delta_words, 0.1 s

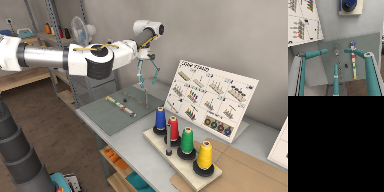R -17 454 928, 0 100 0, -100 0 -2, 65, tips 0 -39 199, 34 20 200, -34 19 200. Base. Camera 630, -3 50 87, 100 6 0

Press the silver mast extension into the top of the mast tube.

R right 1 down 3 tipaway 0 open 1t500500500i500499500m500500500 B500500500
